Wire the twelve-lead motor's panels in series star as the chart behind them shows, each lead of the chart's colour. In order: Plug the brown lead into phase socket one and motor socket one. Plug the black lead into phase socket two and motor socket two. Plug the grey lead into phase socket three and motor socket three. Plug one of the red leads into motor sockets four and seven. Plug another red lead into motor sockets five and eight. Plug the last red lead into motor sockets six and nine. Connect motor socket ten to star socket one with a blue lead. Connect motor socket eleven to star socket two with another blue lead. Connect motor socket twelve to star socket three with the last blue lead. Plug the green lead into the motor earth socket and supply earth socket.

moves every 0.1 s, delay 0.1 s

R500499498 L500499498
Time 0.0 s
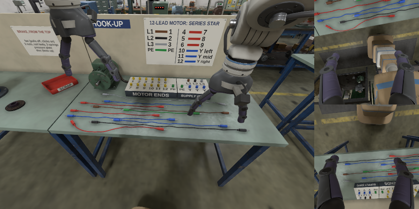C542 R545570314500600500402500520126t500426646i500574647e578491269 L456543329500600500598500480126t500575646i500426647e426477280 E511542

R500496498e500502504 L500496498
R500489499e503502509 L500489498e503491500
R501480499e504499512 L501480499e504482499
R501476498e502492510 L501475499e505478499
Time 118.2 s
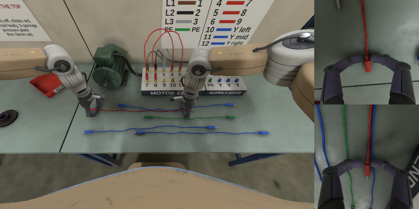C557 R536640329502600501497499600013t500485630i500514630e575543305 L424640332498600500491500400013t500516630i500486631e395542297 E500557

Rt500503500 Lt500497500i500505500
Rt500504500i500496501 L501499499t500496500i500505500
Rt500502498i500497499 Lt500496500i500505500
R501499497t500507495i500489494 L501498499t500498498i500504497
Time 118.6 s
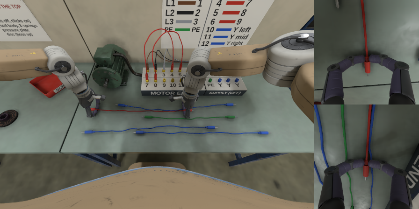C557 R536640329502600501497499600006t500488631i500511630e575543305 L424640332498600500491500400005t500512630i500490631e395542298 E500557

R501494497t500512491i500481488 L500493498500500499500t500494495i500512492
R501487498499500502500 L500486496500500498500t500489491i500519485
R501477499499500506500t500507496i500488493 L500476492500499495500t500488491i500520485
R502471499500500510500t500504498i500492496e527483498 L501470488499500490500t500487492i500520486e477485486
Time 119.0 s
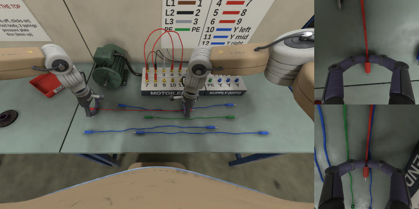C557 R536637329500600500496500600001t500490628i500508629e578541305 L424637331501600500491500400002t500511628i500492629e391540295 E500557

R502469499500501514500t500505497i500491495 L500469483499500486500i500520487e470485478
R502472498499500515500t500507496i500489493 L500472481498500485500
R502482499499500511500t500508495i500486491 L500482487499500489500
Rt500509494i500484490 L500492494
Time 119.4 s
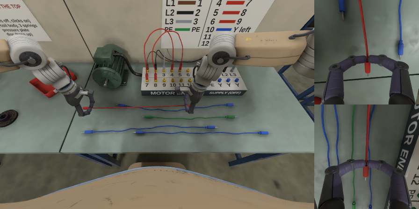C557 R536625329481598500497499600001t500490629i500508629e592536302 L425625325519598499491500400001t500510629i500493629e380535287 E500557

Rt500511493i500483488
Rt500512492i500481486
hold
Rt500513492i500480486
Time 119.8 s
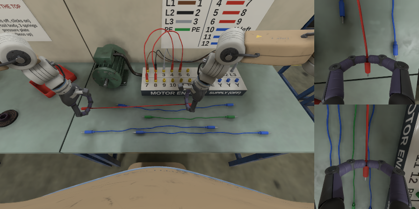C557 R536625329479598499497500600001t500490629i500508629e592536302 L425625325521598498491500400001t500510629i500493629e379535286 E500557

B501495500
B502484500
B504470500
R505499499 Li500520487 B506457500
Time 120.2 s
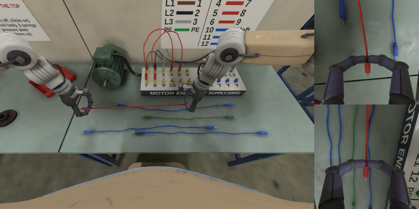C557 R537625329480598500497500600001t500491629i500508630e597536302 L425625325521598498491500400001t500510629i500493629e383535287 E500557

Lt500491495i500515491 B507446499
Lt500494497i500510495 B507441499
Lt500493496i500512493 B508436499
Lt500492496 B508439500
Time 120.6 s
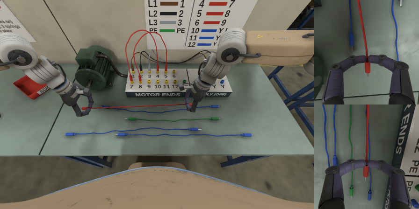C557 R536625329479598499497500600001t500491629i500508630e596536302 L425625325521598498491500400002t500511629i500492630e383535287 E500557

B508442500
Lt500490495i500515491 B507448499
Lt500489493i500517489 B506457499
Lt500488492i500519487 B504472500
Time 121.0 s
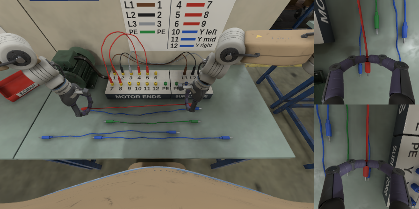C557 R535625329479598499497500600001t500491629i500508630e593536302 L424625325521598498491500400002t500511630i500492630e380535286 E500557

Rt500510493i500482488 Lt500486491i500521485 B502485500
Rt500507496i500488492 Li500522484
R498498499t500505497i500490494
Rt500506496i500488493
